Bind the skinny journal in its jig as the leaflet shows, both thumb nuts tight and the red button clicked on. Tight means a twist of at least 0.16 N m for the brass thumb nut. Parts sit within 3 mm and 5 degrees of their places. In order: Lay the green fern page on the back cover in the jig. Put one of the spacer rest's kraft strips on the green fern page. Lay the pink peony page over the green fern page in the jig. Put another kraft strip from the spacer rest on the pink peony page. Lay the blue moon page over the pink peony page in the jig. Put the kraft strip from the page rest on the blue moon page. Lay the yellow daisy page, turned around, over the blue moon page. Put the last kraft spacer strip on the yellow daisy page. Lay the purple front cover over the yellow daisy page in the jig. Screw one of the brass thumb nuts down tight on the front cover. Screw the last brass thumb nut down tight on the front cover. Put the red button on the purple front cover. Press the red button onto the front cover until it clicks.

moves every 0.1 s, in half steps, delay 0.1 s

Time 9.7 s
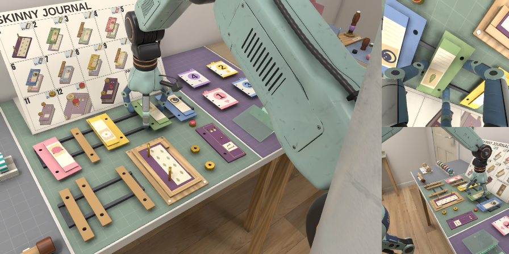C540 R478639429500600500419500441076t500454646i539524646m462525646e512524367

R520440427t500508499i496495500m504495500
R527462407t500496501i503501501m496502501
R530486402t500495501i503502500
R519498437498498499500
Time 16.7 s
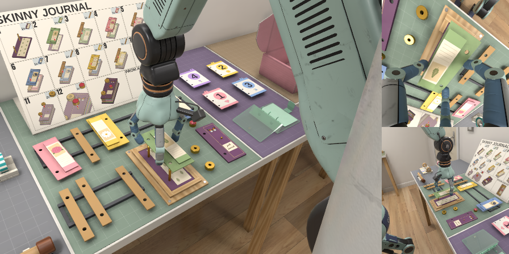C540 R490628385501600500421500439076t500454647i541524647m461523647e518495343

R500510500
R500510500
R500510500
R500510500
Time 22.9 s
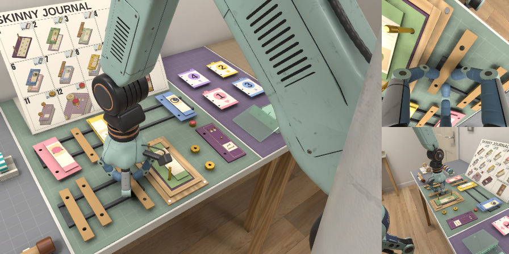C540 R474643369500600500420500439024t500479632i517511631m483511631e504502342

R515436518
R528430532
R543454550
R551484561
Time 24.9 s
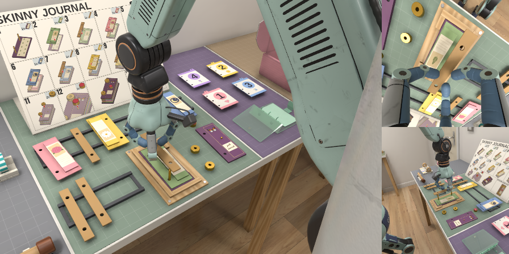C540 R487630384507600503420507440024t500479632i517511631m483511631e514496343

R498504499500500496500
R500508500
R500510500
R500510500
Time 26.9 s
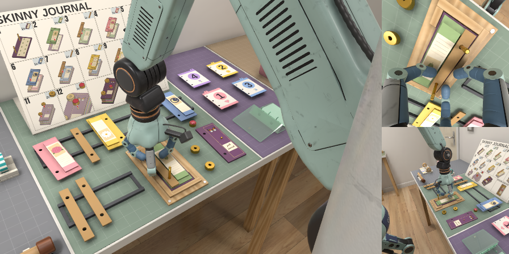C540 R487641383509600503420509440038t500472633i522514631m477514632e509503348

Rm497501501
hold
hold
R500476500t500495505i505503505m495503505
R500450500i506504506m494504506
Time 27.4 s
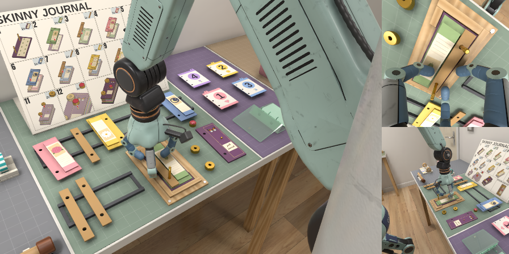C540 R487641383509600503420509440045t500469633i526515633m473515633e509503348

R494424499t500487512i515509513m485509513
R479414500t500480510i518510510m482510510
R442440504499498502500m486508507
R408478508498496503500
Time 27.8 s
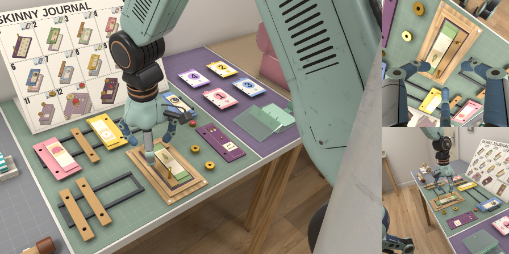C540 R485626384508600504420509440076t500456644i540523645m460523645e514495341

R391500510498496503500
R386504512498496503500i501501500
R388508511498496503500
R391514510497496505500
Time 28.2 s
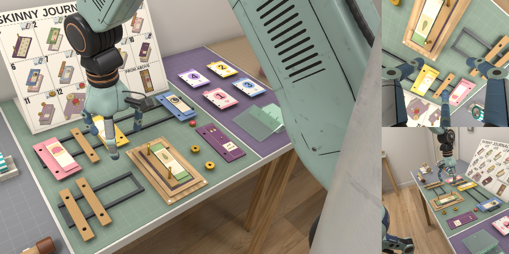C540 R463624385506600503422506438093t500445646i547527647m453527647e505501341

R393522511499496506500
R396532510499496506500
R401540509
R408544508500498504500
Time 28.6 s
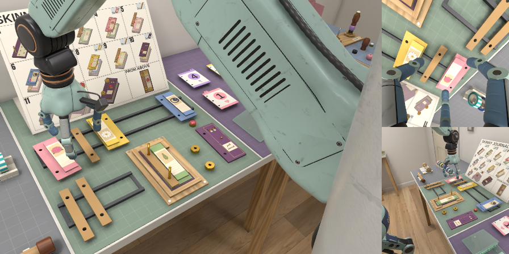C540 R439628388503600501424503435093t500445646i548527647m453527647e493514344

R429538508500496504500
R453526506
R477512503
R493504501501500503500
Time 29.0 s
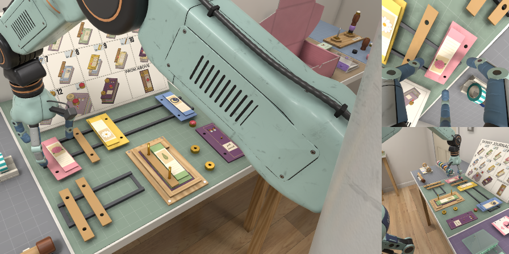C540 R424636389502600500425502434093t500445646i548527647m453527647e484529346

hold
hold
R506514497499500502500
R511530492
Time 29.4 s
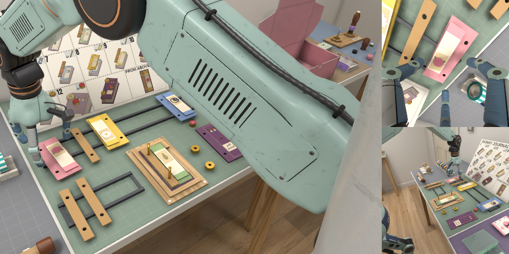C540 R423637389501600500425501434093t500445646i548527647m453527647e484530346

R507534495
R504528497
R500514500
R500506500
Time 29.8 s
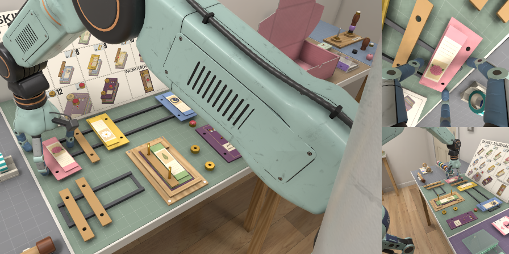C540 R424643388500600500425500434093t500445646i548527646m453527647e484531347

hold
Rt500506500i494497500m505497500
Rt500502500i497499500m502499500
Rt500505500i492496500m507496500
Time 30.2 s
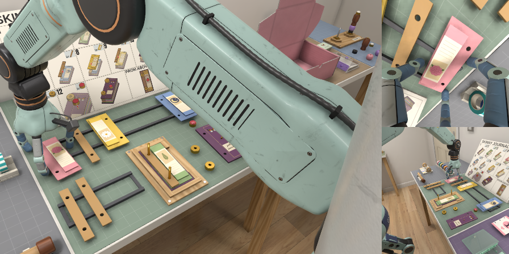C540 R424643388500600500425499434091t500448646i548527646m453527647e484531347

Rt500505500i490495500m510495500
hold
Rt500505500i490495500m509495500
Rt500506499i491495499m509495499
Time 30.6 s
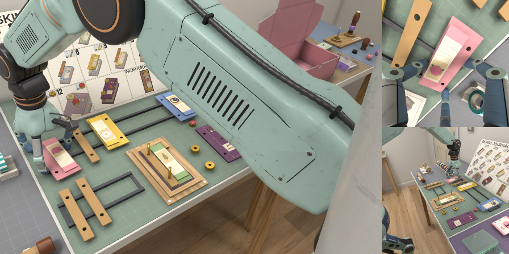C540 R424643388499600500425499434082t500452646i543524646m458524647e484531347

hold
Rt500506499m508495499
Rt500506500i493495500m508494499
Rm507494499
hold
R502500501
R502492501
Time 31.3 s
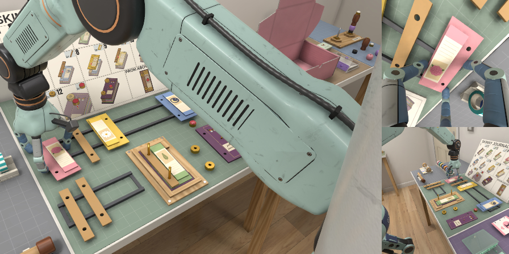C540 R424643388500600500425500434076t500453647i539524646m461524646e483532347

R502480501i496495500m504494500
R507468499
R526450499500502500500i498495500m502494500
R551438499
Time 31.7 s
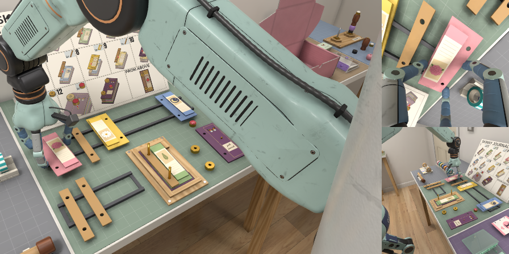C540 R425638388500600500425500434074t500453647i538523647m462523646e485529346

R576444499500504500500
R593458497i499494499
R603478496498504499500
R608494496
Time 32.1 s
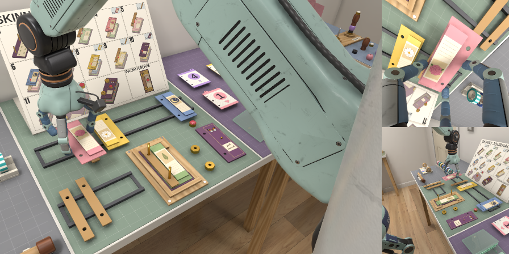C540 R442627387499600500423500436074t500452647i538522647m462522647e495512344

R608500496499504497500
R608500496499504497500
R605502497498504499500
R600504497500504500500
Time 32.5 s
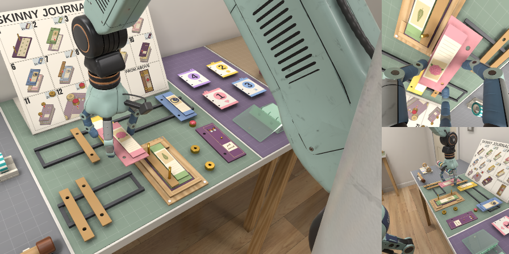C540 R466627387500600500421500438075t500452647i538522646m462522647e507502343

R589504497501504498500
R575506496
R560506499499502497500
R547506499498502499500
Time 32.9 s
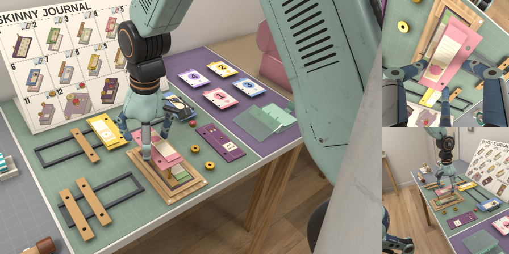C540 R484628386500600500420500440075t500452647i538522646m462522647e515496343

R523504499
R507502499
R500500500501500498500
hold
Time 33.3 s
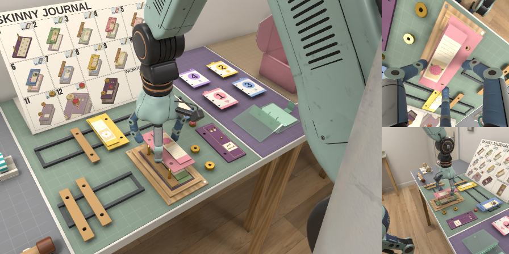C540 R489628386500600499419499441075t500452647i538522646m462522647e518495344

hold
R498504499
R497510498
R497514498
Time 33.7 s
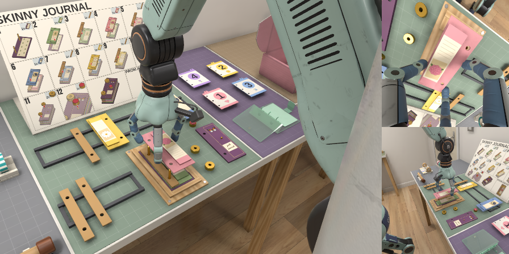C540 R489629386500600500419500441075t500452647i538522646m462522647e518495344

R498514499
R500512500
R500510500
R500506500
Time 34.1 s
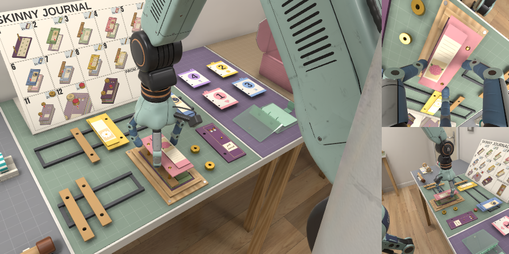C540 R489632386500600500419500441075t500452647i538522646m462522647e516497345

hold
hold
R500514500
R500528500
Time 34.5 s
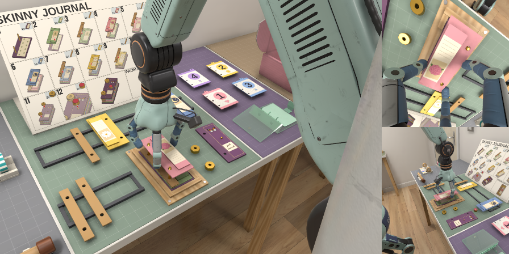C540 R489633386500600500419500441075t500452647i538522646m462522647e516497346

R500534500m501494500
R500528500t500505499i499496500m500498500
R500516500t500499500i500501500m499502500
Rt500496500i501504501m498504501
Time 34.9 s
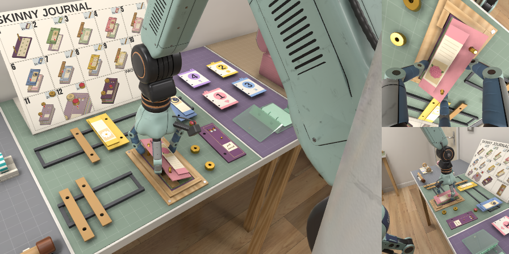C540 R489638386500600500419500441068t500455647i538518646m464517646e514501349

R500510500t500494500i504505501m496505501
Rt500493500i506506501m494506501
Rt500495500i510509501m489510501
Ri511510501m487511501
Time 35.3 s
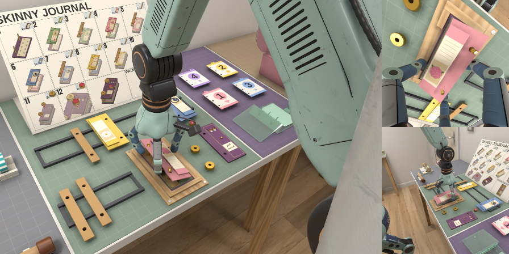C540 R489638386500600500419500441074t500449647i538519645m464519645e514501349

Ri512511501m486511501
Ri505504500m492507500
R500500500i499499500m499500500
Rm502498500
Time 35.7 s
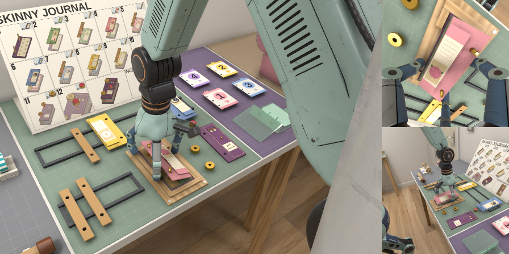C540 R489639386500600500419500441095t500447647i549529646m451529646e514502349

Ri497497500m503497500
Ri497497500m503498500
Rm503498500
Ri499499500m502499500
R500496500
R500478500i500501500
R497454501t500506500i494497500m505497500
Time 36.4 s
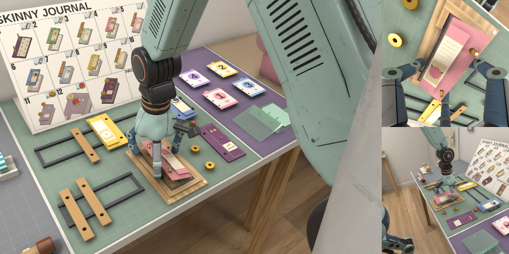C540 R489639386500600500419500441089t500447647i545526646m455526646e514501349

R486430504t500512497i489494496m511494496
R470422508t500512496i489494495m511494495
R438450520t500511492i489494490m510494491
R408486529t500511489i489494489m511493489
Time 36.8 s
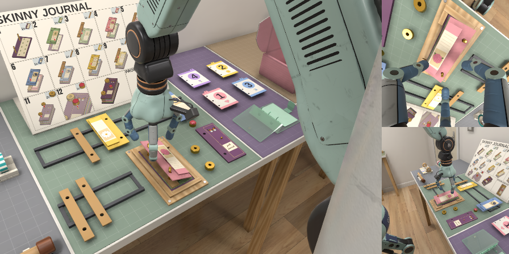C540 R485626387500600500419500441069t500457644i536521643m463521643e517495343

R394506534t500512491i493496494m508495494
R395512533t500511496i491495498m510494498
R398526530t500496503i498499498m502499498
R404540529t500501499
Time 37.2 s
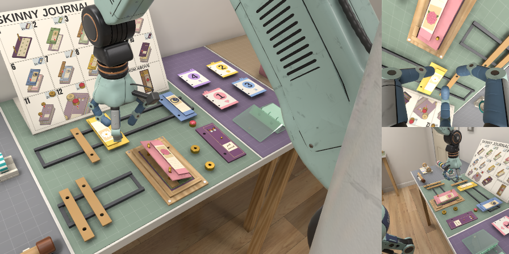C540 R464625393501600499419500441043t500471634i526515635m474515635e507503346

R408554529t500504497i493496494m507496494
R419558526t500514495i480488486m520489486
R442550518t500498501i501500500m499501500
R461534512t500497500
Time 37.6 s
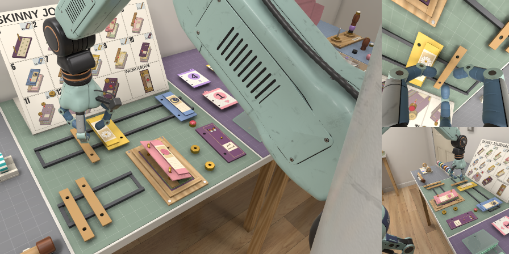C540 R444635399501600499419500441028t500475633i518510629m482510629e495520352

R480516507i512507507m488507507
R495506502
hold
hold
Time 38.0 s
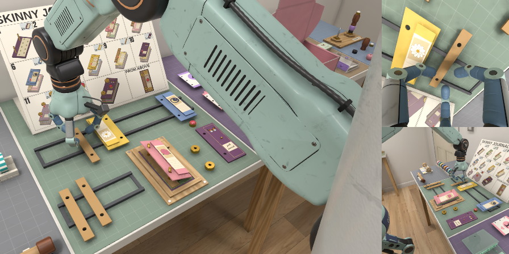C540 R439640401501600500419500441039t500472633i523513632m476514632e491527353

R510480494500502500500
R524462486
R550452473
R573456460
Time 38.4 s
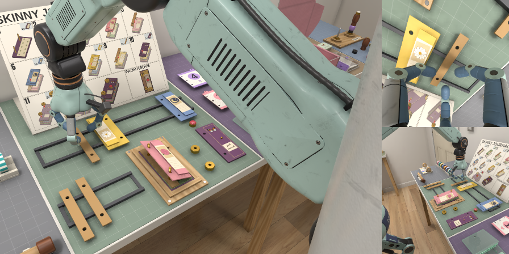C540 R441636399500600500419500441040t500472633i524514632m476514633e494522352

R589472451
R594492447
R597500446
R597500446
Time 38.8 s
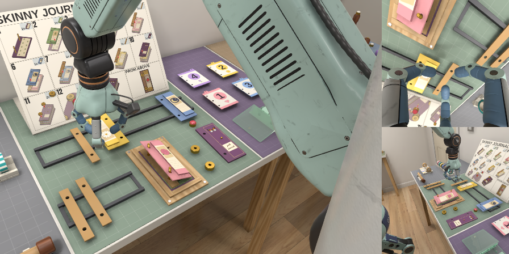C540 R459630389500600500419500441040t500472633i524514632m476514633e504506346

R594500447
R586504452
R560516467
R530526483
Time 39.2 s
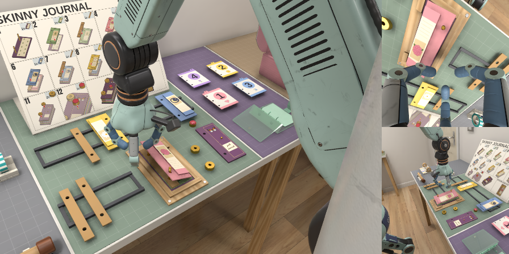C540 R480630378500600500419500442040t500472633i524514632m476514633e513496341

R510526494
R503518499500500500500
R500514500
R500514500
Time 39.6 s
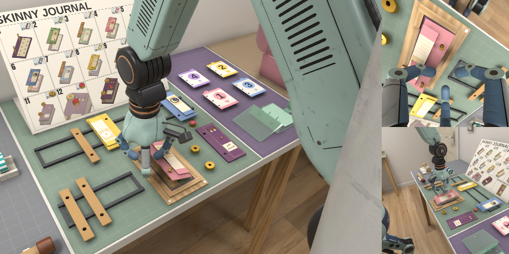C540 R484635376500600500419500442040t500472633i524514632m476514633e513497342

R499514502
R499514502
R500512500
R500512500
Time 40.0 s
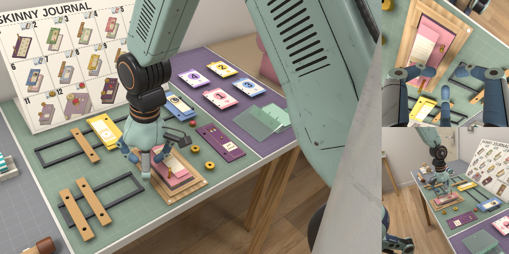C540 R484638376500600500419500442040t500472633i524514632m476514633e512499344

hold
R500502500
hold
hold
R487490490
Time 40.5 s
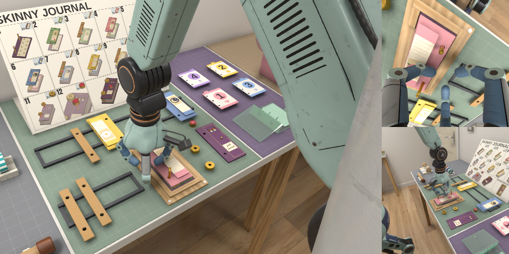C540 R484639376500600500419500442040t500472633i524514632m476514633e511500345

R472482480
R454486467
R439492454
R428500448
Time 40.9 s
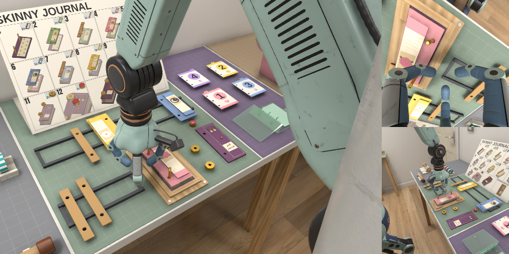C540 R478637372500600500419500442040t500472633i524514632m476514633e509498341

R425506446
R429510447
R435512452
R452512464
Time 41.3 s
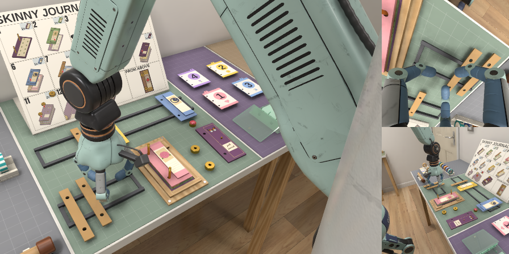C540 R463638361500600500419501442040t500472633i524514632m476514633e501500336

R467508477
R485504489
hold
hold
